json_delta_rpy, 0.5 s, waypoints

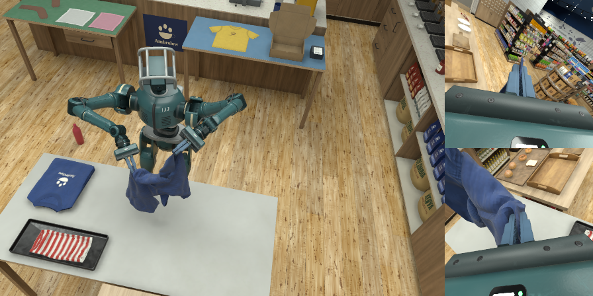R 563 38 1279, 65 56 -51, 66 -76 0, 7. L 581 257 1502, 85 -52 -7, -47 -81 37, 3. Base. Camera 1492 545 2618, -66 -7 -75, -18 98 7

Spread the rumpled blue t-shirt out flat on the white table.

{"right": {"position": {"x": -1.0, "y": 22.7, "z": -19.1}, "rotation": {"roll": -2.4, "pitch": 3.0, "yaw": 4.1}, "grip": 0.43}, "left": {"position": {"x": -0.5, "y": -0.4, "z": 8.8}, "grip": 0.00}}
